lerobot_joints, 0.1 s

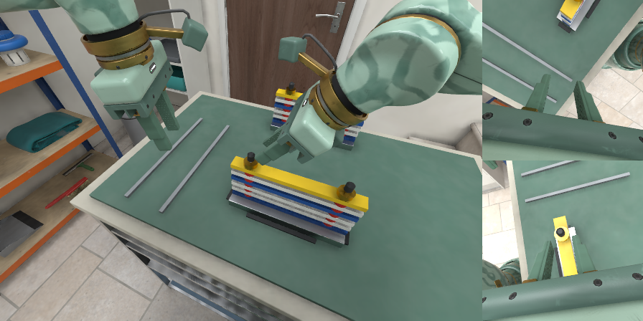R joints 120 35 -95 121 -98 62 -3, 432 4 183, 17 55 -82, 96 -28 1, 30. L joints 130 48 -96 119 -100 106 -48, 420 169 210, 7 -11 -99, -99 -8 -6, 38. Torso joints 270. Base. Head 8 46. Camera 174 12 425, 68 10 -73, 14 -99 0
{"right_j1.pos": 120.1, "right_j2.pos": 34.7, "right_j3.pos": -94.9, "right_j4.pos": 120.5, "right_j5.pos": -97.8, "right_j6.pos": 62.1, "right_j7.pos": -3.4, "right_grip.pos": 27, "left_j1.pos": 130.1, "left_j2.pos": 47.8, "left_j3.pos": -95.6, "left_j4.pos": 118.8, "left_j5.pos": -100.0, "left_j6.pos": 106.2, "left_j7.pos": -48.0, "left_grip.pos": 34, "t1.pos": 270.0, "forward.pos": 0.0, "left.pos": 0.0, "turn_left.pos": 0.0, "pan.pos": 8.2, "tilt.pos": 46.5}

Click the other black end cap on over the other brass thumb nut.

{"right_j1.pos": 123.1, "right_j2.pos": 42.0, "right_j3.pos": -96.0, "right_j4.pos": 123.7, "right_j5.pos": -96.0, "right_j6.pos": 65.1, "right_j7.pos": -4.3, "right_grip.pos": 27, "left_j1.pos": 130.0, "left_j2.pos": 47.8, "left_j3.pos": -95.7, "left_j4.pos": 118.7, "left_j5.pos": -100.1, "left_j6.pos": 106.1, "left_j7.pos": -48.1, "left_grip.pos": 34, "t1.pos": 270.2, "forward.pos": 0.0, "left.pos": 0.0, "turn_left.pos": 0.0, "pan.pos": 8.3, "tilt.pos": 46.5}
